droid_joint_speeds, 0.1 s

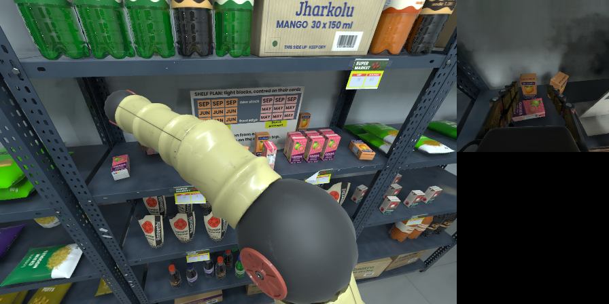R joints -35 11 10 71 -47 47 59, 739 322 113, 85 -5 -52, -6 -100 -1, 68. Torso joints 38. Base. Head -10 32. Camera 65 179 401, 83 -15 -53, -17 -98 0

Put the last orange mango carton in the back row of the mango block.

[0.02, 0.16, -0.03, -0.15, 0.03, 0.01, -0.04, 0.48, 0.000, 0.000, 0.000, 0.00, 0.00, 0.00]
